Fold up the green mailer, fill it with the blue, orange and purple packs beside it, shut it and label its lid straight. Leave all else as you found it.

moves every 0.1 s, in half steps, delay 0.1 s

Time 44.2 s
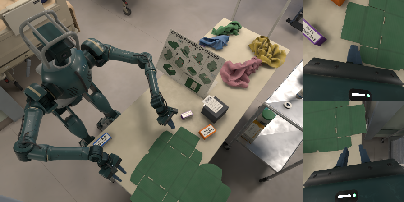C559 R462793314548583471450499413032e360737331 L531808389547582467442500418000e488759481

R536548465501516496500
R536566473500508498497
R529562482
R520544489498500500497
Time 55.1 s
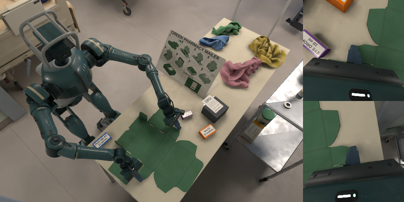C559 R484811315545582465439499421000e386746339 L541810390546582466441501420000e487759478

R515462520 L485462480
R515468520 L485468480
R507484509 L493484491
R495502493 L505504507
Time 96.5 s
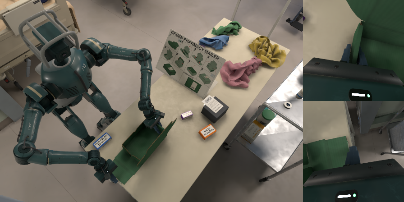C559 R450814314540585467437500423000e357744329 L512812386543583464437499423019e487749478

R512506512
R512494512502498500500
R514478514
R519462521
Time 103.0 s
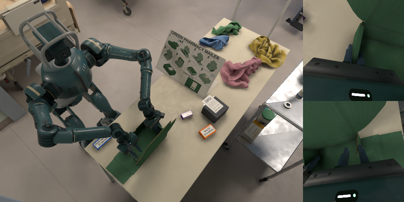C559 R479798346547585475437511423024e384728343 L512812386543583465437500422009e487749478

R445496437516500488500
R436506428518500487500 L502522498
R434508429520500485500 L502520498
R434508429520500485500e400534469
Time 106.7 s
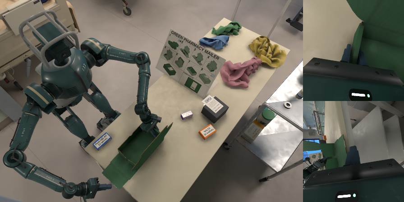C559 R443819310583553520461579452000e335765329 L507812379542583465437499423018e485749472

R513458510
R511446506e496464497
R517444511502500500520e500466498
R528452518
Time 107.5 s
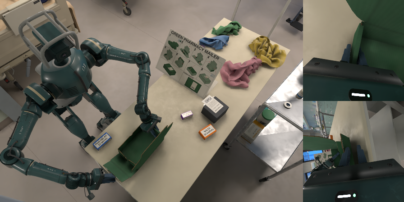C559 R452802317583552518461579453026e337755328 L507812379543583465437499422018e485749472

R540506541500500500517
R526506528
R516504515
R513502510
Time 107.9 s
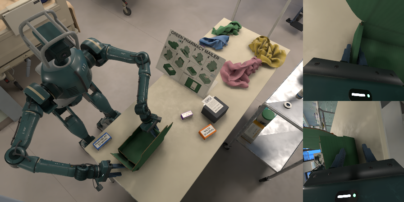C559 R460802327583552519461579452052e343754327 L507812379542583464437499422018e485749472

R513500510500500502500
R513498508497500504500
R513496508495500505496
R517492511488500510500
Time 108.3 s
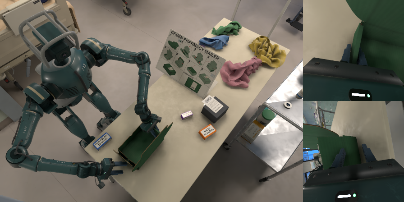C559 R462802329583553519461578452052e345752328 L507812379542583464437499422018e485749472

R520488515481500515500
R522486517477500521500
R522488515474500522500e555424523
R522492515472500524500e555440525
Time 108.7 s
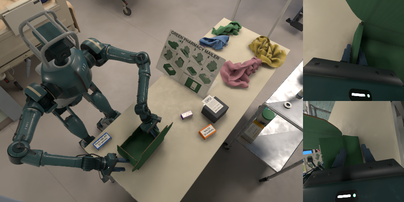C559 R465799332576564511453567443047e353739330 L507812379543583464437499422018e485749472

R525498520470500526500e557456525
R527500524470498526500e559468525
R528504529472498524500e559484523
R527508524472498524500e559494521
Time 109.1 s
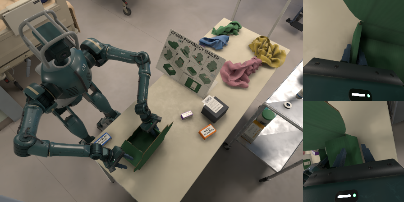C559 R469798335564577495442543431047e364728335 L507812379542583464437499423018e485749472

R525516522474500524500e561500523
R521518519481500519500e552504520
R514520514486500514497e538508514
R509522509488500510500e529508510
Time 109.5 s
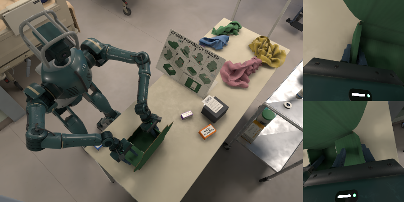C559 R473798339551584480437520425048e376727339 L507812379542583464437499423018e485749472

R507524505490500511500e523512508
hold
R504514501
hold
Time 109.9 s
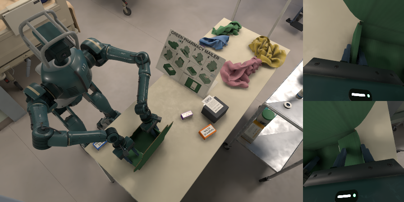C559 R474801340546585473436510424045e381728341 L507812379542583464437499423018e485749472

hold
hold
hold
R508514499500496502500
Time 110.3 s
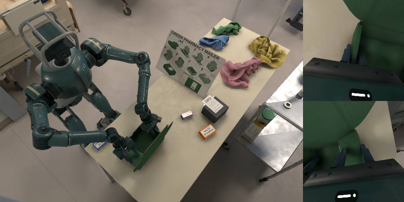C559 R474801340546585473436510424045e381729341 L507812379542583464437499423018e485749472

R514518498499494504500
R514522498497494504500
R509526495495496505494
R503530494495498507500
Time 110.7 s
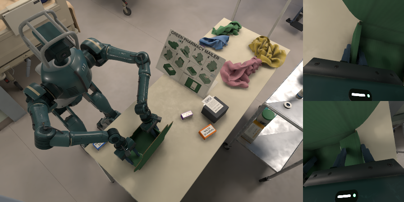C559 R476802340545585472438507422045e382729342 L507812379542583464437499423018e485749472

R501534494495500507490e512516502
R497534491495500505500e507518497
R495532491499498504490
R494526489
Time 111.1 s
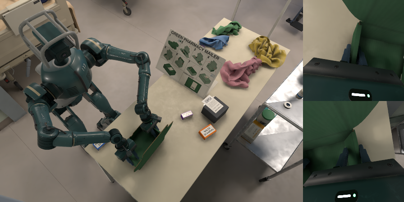C559 R475806338541585467438500421030e384731342 L507812379542583464437499423018e485749472

R495524491502500502490
R495524491500502502489
R496534489
R495546491e505528495
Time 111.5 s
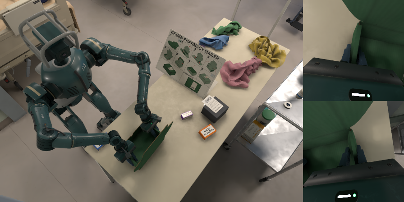C559 R474808337543585469439502421020e383732341 L507812379543583464437499423018e485749472

R495560491e505544491
R495572491
R495582491501502508504
R495578493
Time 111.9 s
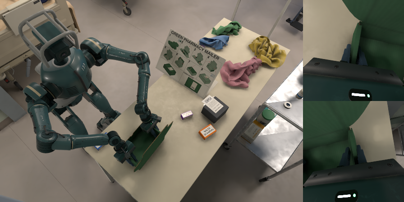C559 R474810337545584468439502421020e382736339 L507812379543583464437499423018e485749471

R493564493501502508490
hold
hold
R495560493499500506500
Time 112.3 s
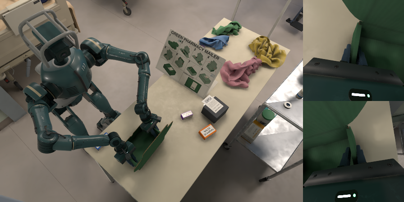C559 R474811337543585469438502421018e383737339 L507812379543583464437499422018e485749472

hold
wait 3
R495544493
R497528493499498506500
R497512493
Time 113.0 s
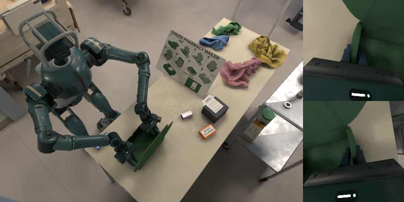C559 R474811337543585469438502421018e383737339 L507812379543583464437499422018e485749472

R499500494
R501496496497498504492
R503496496498500502494
R503498496498500500494
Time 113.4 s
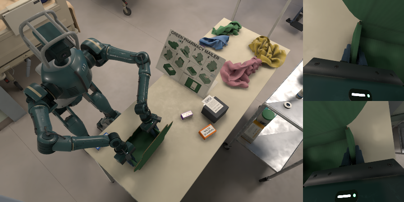C559 R474811336541586470439501421012e383737339 L507812379542583464437499423018e485749472

R504500499498500498495
hold
hold
R504510501500500498507
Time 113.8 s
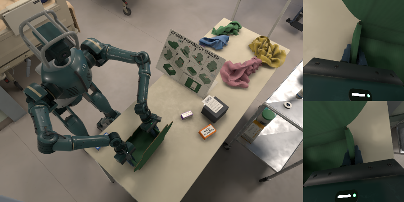C559 R473810336540586469439499421008e383737339 L507812379542583464437499423018e485749472

R504520501
R504528499
R504538499
R504548501
